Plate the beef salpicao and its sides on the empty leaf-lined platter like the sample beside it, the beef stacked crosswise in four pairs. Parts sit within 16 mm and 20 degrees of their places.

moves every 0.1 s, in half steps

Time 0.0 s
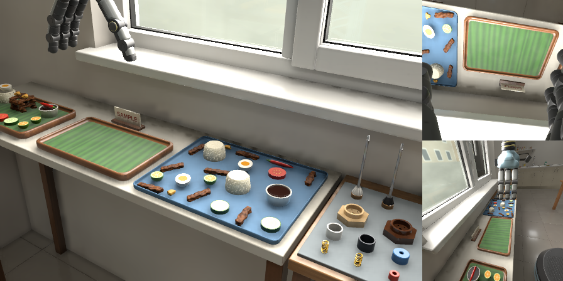C527 R438558478500600500410500544152t500408676i530590678m500590678r470590678e405415395

hold
R510504497500502500500t500503500i500497500m500497500r500497500
R525510493500504500500t500507500i500493500m500493500r500493500
R541518487502506501500t500510500i500490500m500490500r500490500
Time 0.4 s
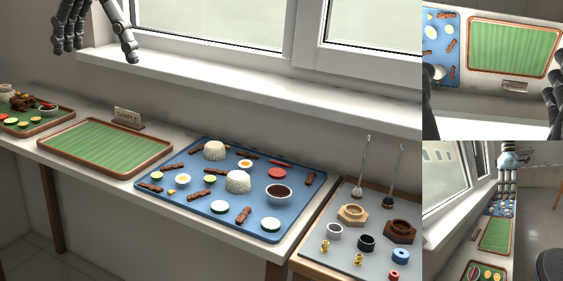C527 R440559478500600500411500545152t500411676i530587679m500587679r470587679e406416395

R553526484502512501500t500510500i500489500m500489500r500489500
R561530479500516503500t500509499i500490499m500490499r500490499
R567530479500518503500t500508499i500490499m500490499r500490499
R569532478502518501500t500507500i500490500m500490500r500490500
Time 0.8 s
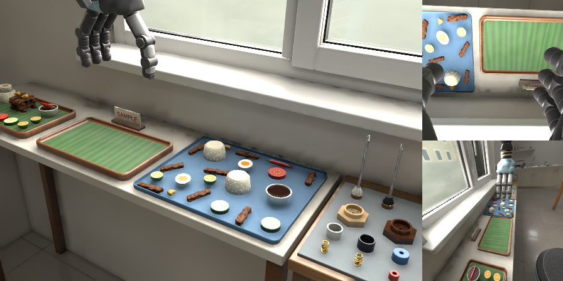C527 R454566473498600501417498556125t500423676i530571678m500571678r470571678e414419396

R569532478502520501500t500506500i500489500m500489500r500489500
R568532480502520501500t500507500i500489500m500489500r500489500
R569532478502518501500t500508500i500488500m500488500r500488500
R568532477503518500500t500508499i500488500m500488500r500488500
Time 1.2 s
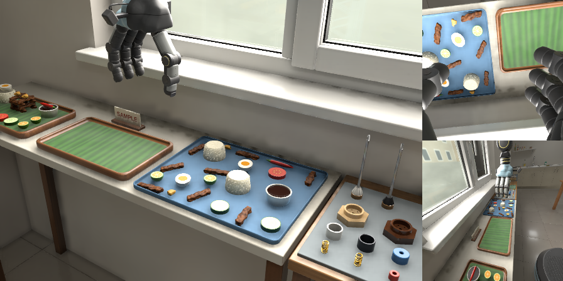C527 R469573469496600502426496567104t500431676i530558678m500558678r470558678e422424396

R569530478503520500500t500509499i500488500m500488500r500488500
R568532477502520501500t500509500i500490500m500490500r500490500
R568532480502518501500t500510500i500495500m500495500r500495500
R569532478502518501500t500511500i500496500m500496500r500496500
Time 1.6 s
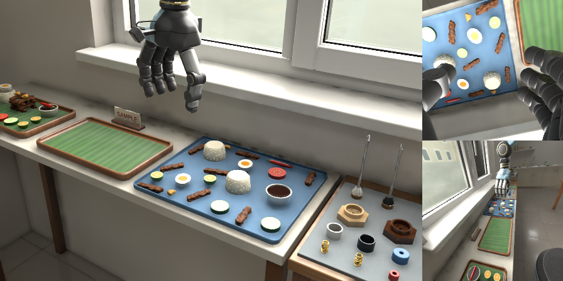C527 R481579465496600504435494575086t500439676i530548678m500548678r470548678e431430396

R569530478503520500500t500511500i500498500m500498500r500498500
R567532479503520500500t500499500i500499500m500499500r500499500
R567532479503518500500t500507500i500495500m500495500r500495500
R568532480503518500500t500502500i500499500m500499500r500499500
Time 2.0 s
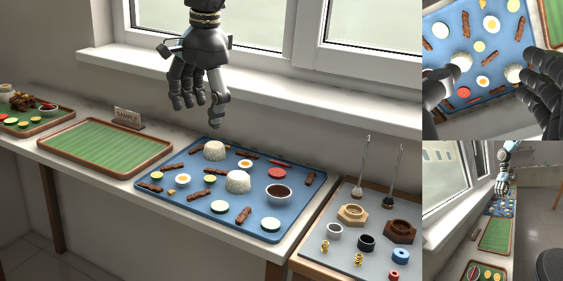C527 R498586460496600506447493585075t500447676i530545678m500545678r470545678e440437395

R569532478503520500500t500505500
R565532477502520501500t500504500i500499500m500499500r500499500
R561528479502518501500t500503500i500501500m500501500r500501500
R554524482503518500500
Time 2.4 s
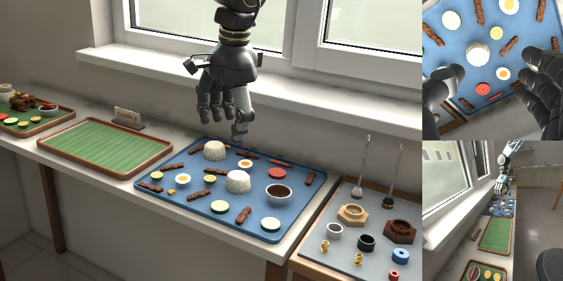C527 R511593455496600508460491591070t500451676i530545678m500545678r470545678e448444395

R545520485503516500500
R534516490503512500500i500501500m500501500r500501500
R527514492501508498500
R516508494501506498500
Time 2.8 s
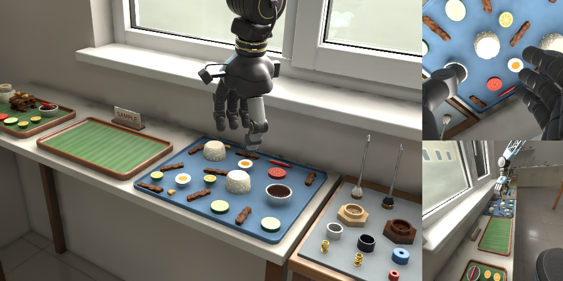C527 R518596453497599510468490594071t500452676i530545678m500545678r470545678e453449394

R507502497
hold
hold
R491508513
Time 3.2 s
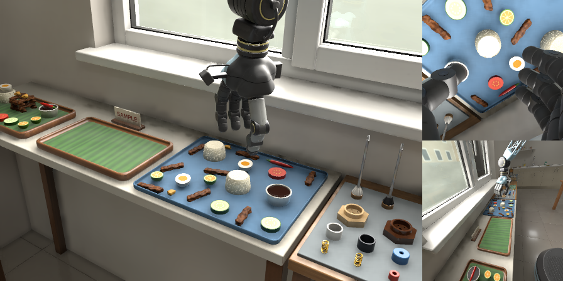C527 R519596453497599510468490594071t500452676i530545678m500545678r470545678e453449394

R480516528500504500500
R469526544500516500500
R463532552500530500500
R458538556500536500500
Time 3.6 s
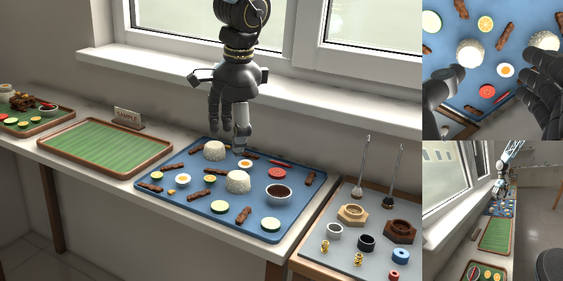C527 R513601461498599510479489597071t500452676i530546678m500546678r470546678e451451401

R457540558500538500500
R457540560500540500500
R459540564500540500500
R465538566501538498500
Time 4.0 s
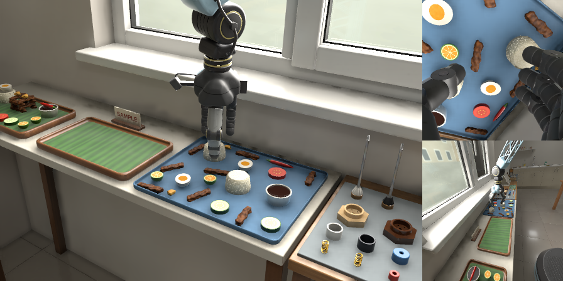C527 R504611476501599510512490599071t500452676i530546678m500546678r470546678e446455415

R475532563501538498500
R490522556500538500500
R504512550500536500500
R512506538500528500500
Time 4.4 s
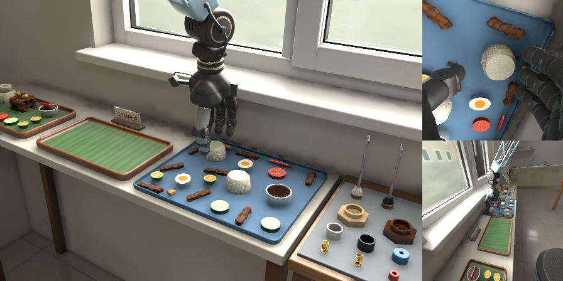C527 R502615487503599509538490592071t500452676i530546678m500546678r470546678e441461427

R513504526501520498500
R510502514501510498500
hold
Rr500504500
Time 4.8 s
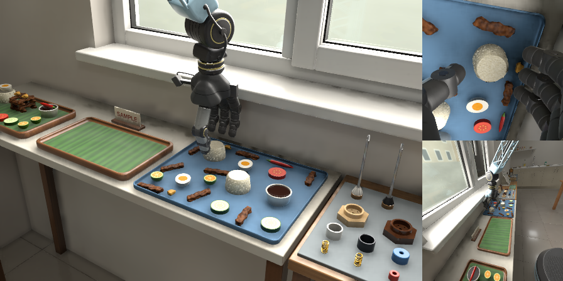C527 R503616489505599510544488589071t500452676i530546678m500546678r470543678e440463430

Rr500505500
R504498505t500502500i500498500m500498500r500499500
R507514505t500505500i500495500m500495500r500495500
R507532505499500502500
R504536501t500505500i500495500m500495500r500495500
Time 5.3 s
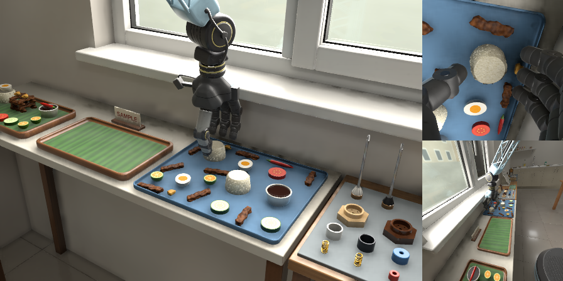C527 R504619490505599510544488589064t500455676i530542678m500542678r470540678e441465431

R501522498t500505500i500495500m500495500r500495500
R500508500t500505500i500495500m500495500r500494500
R500502500t500505500i500495500m500495500r500494500
Rt500505500i500495500m500495500r500494500
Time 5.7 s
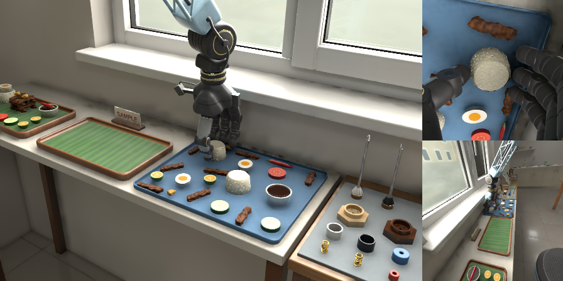C527 R505623490505599510544489589056t500459676i530538678m500538678r470535678e442468432

Rt500506500i500495500m500495500r500494500
Rt500506500i500495500m500495500r500494500
Rt500500499i500495500m500500499r500494500
Ri500495500r500494500
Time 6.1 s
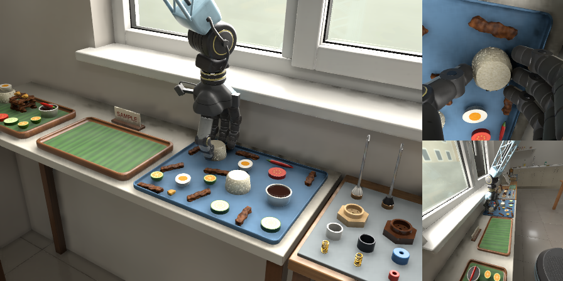C527 R505623490505599510544489589050t500462676i530531678m500536679r470527678e442468432

Ri500495500r500494500
Ri500495500r500494500
Ri500495500m500501500r500494499
Ri500495500r500494499
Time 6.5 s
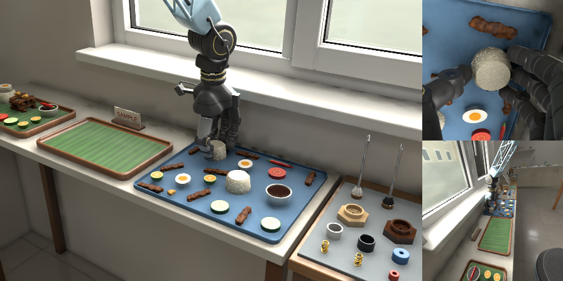C527 R505623490505599510544489589052t500461675i530526678m500536678r470521678e442468432

Ri500495500r500495500
Ri500495500r500496500
Ri500495500r500496500
Rt500500501i500499500r500495500
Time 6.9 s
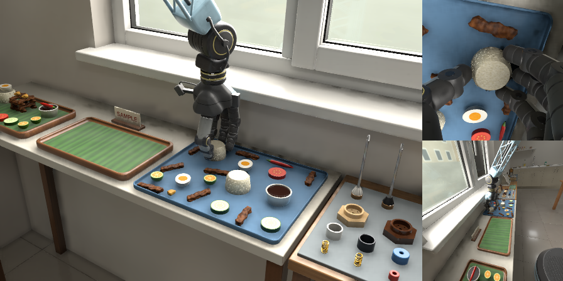C527 R505623490505599510544489589052t500461675i530521678m500537678r470516678e442468432

Ri500501500r500495500
Rr500495500
Rr500494500
Rt500502499i500498499r500498499
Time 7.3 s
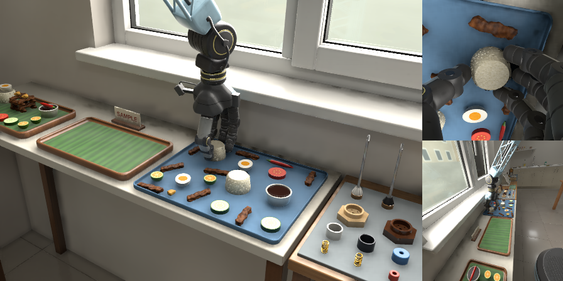C527 R505622490505599510544489589053t500460676i530521678m500537678r470512679e442468432

Rt500505499i500497499m500499500r500498498
hold
Rt500504499r500498499
hold
R500496500
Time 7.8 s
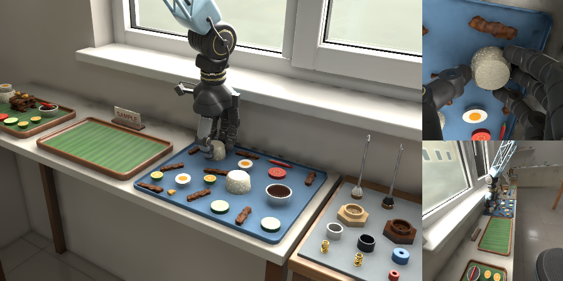C527 R505623490505599510544489589051t500461676i530521678m500536678r470511678e442468432

R500494500
R500490500
R498488499
R494476491
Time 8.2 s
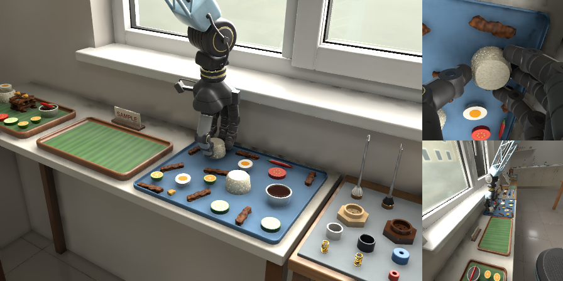C527 R504620490505599510544489589051t500462676i530521678m500536678r470512678e442467432

R486466478
R471468450
R454480426i500497499
R442492415m500499500
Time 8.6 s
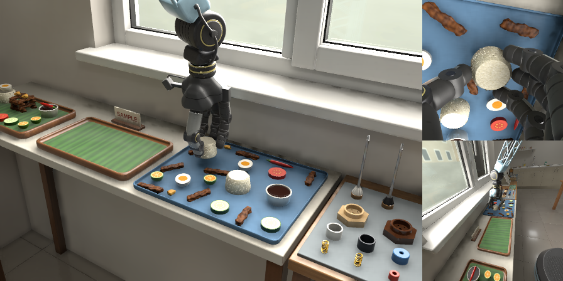C527 R497615478505599510544488589051t500462676i530521678m500536678r470512678e439457426

R433496418
R417498437
R402498458
R394500484
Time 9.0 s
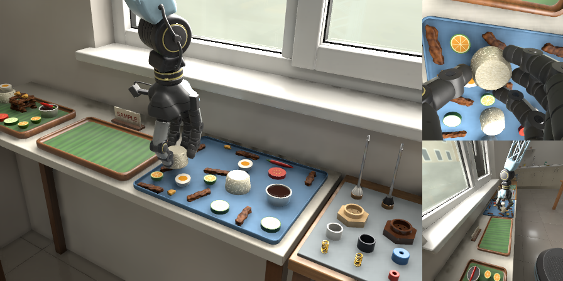C527 R479615466505599511544488589051t500461676i530521678m500535678r470511678e434446420

R392500504
R393498523
R394498533
R396498537
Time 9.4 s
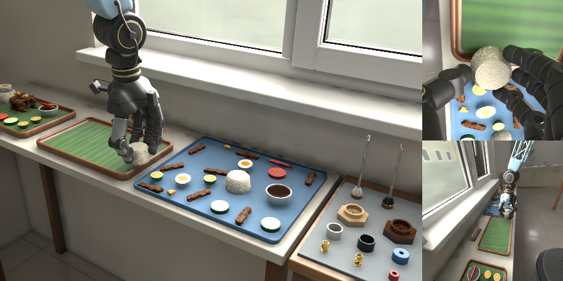C527 R459614470505599510544488589051t500461676i530521678m500535678r470511678e422441426

R397498538
R396498539
R396498539
R396498539
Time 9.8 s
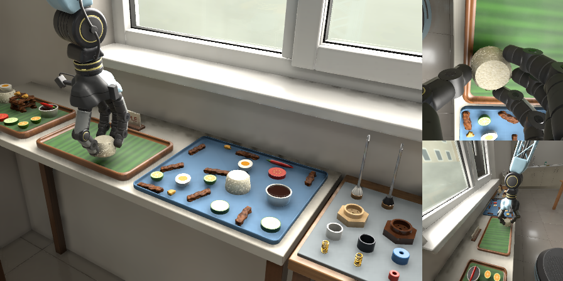C527 R435614479505599510544489589051t500461676i530521678m500535678r470511678e407439434

R397498538
R398498540
R400498544
R406498556
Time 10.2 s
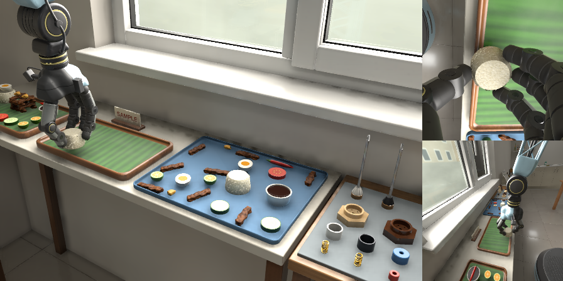C527 R413614488505599510544489589051t500461676i530521678m500535678r470511678e390438440

R420498568e419512536
R453498584
R487498598
R523500599
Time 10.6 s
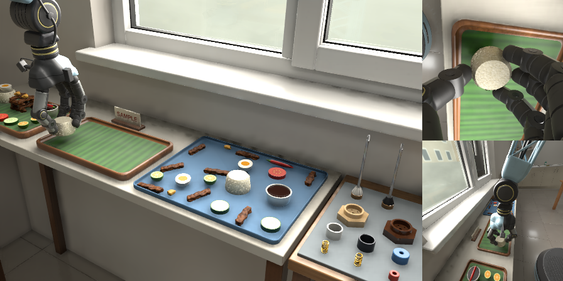C527 R406614507505599509544489589051t500461676i530521678m500535678r470511678e377443448

R545502593
R547508575
R539514559
R523520536
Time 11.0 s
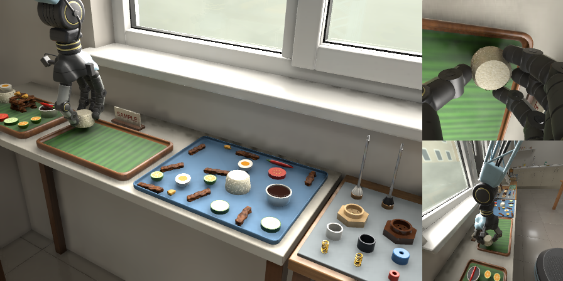C527 R413615520505599509544490589051t500461676i530521678m500535678r470511678e380451455

R512524518
R504516505
R502504501
hold
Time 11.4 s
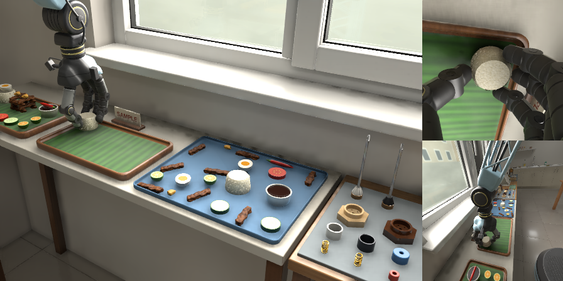C527 R415619523505599510544489589051t500461676i530521678m500535678r470511678e381455457

hold
R498506499r500499500
R497512498500498500500t500501500i500499500
R498512496t500499500i500501500m500501500r500501500
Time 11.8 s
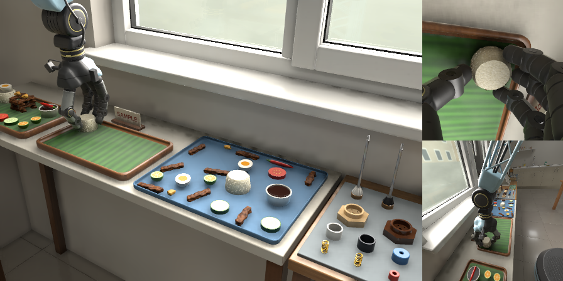C527 R415620523505599510544489589051t500461676i530521678m500535678r470512678e381455457

R501506498
Rt500499500i500501500m500502500r500501500
R500500500t500498500i500502500m500502500r500502500
R500496500t500496500i500504500m500504500r500504500
R501490498t500492500i500510500m500507500r500511500
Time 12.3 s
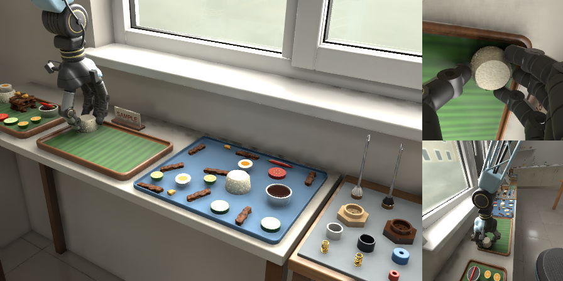C527 R415620523505599510544489589055t500459676i530523678m500538678r470514678e382456458

R505474496t500490500i500516500m500510500r500517500
R511460491t500489500i500519500m500512500r500520500
R537456475500498500500t500491500i500516500r500519500
R563464456500494500500t500495500i500509500r500516500
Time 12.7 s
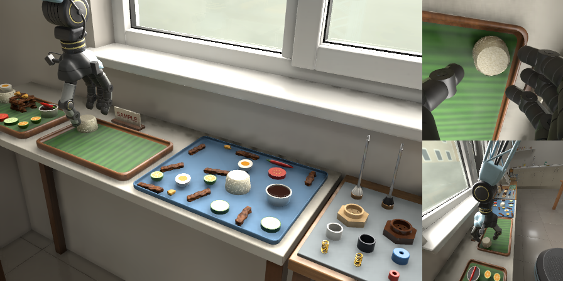C527 R418614520505599510543489590077t500449676i530542678m500549678r470534678e383450453

R582478446500490500500t500499500m500501500r500513500
R589488440500488500500t500501500m500499501r500508500
R590496441499488502500t500502500m500498501
R590500439497488500500t500503500m500497500
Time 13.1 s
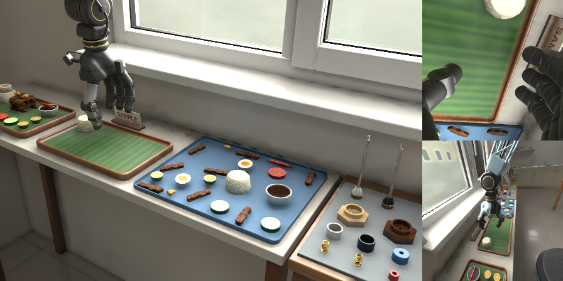C527 R436610508504599510536489593079t500448676i530545678m500550678r470545678e398446445

R590502439498486499500t500503500m500497500
R589502440500486500500t500503500m500497500
R589502440500486500500e570500459
R592502440500486500500t500502500e566502459
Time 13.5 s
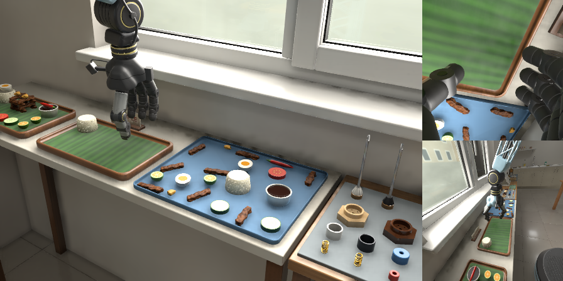C527 R455611495503599510526489596073t500450676i530545678m500547678r470546678e413446437

R589502440500486500500
R589502440500488500500
R590502439500488500500
R587502439500486500500
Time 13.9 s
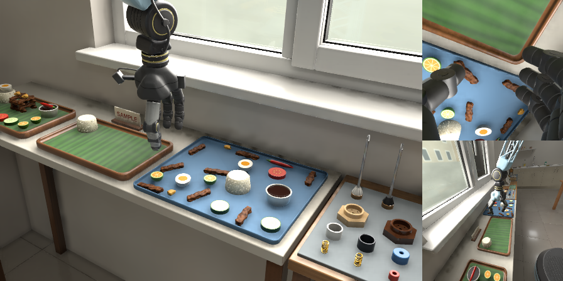C527 R474611483502599511516489598072t500451676i530545678m500546678r470546678e428447427

R590502439500486500500
R589502440500488500500
R589502440500488500500
R589500440500486500500
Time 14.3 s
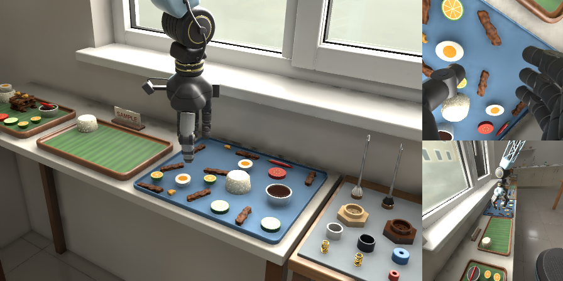C527 R490612472501599511508489599072t500451676i530545678m500546678r470546678e441450416

R590502439500486500500
R586504441500488500500
R576506448501488498500
R566510456501490498500
